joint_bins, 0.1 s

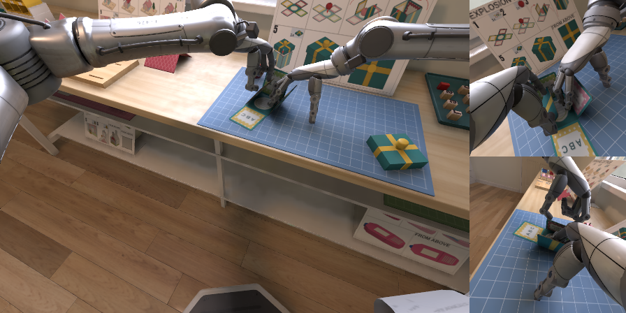R joints 83 79 -81 118 113 -39 7, 581 -205 24, -23 25 -94, 70 71 2, 104, tips 9 -10 133, 25 111 135, 6 113 135, -11 113 132. L joints 89 33 -72 97 79 -54 48, 646 -133 64, -18 -18 -97, -72 69 1, 26, tips 15 -22 122, 16 -82 124, 7 -47 80, -11 -43 71. Torso joints 503. Base. Head -5 51. Camera 131 -9 396, 63 -6 -77, -9 -100 0

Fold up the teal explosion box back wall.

128 128 128 128 128 128 128 255 128 128 128 128 128 128 128 128 128 128 128 128 128 127 128 128 127 128 129 65 128 128 128 128 128 128 128 128 128 128 128 128 128 128 128 128 128 128
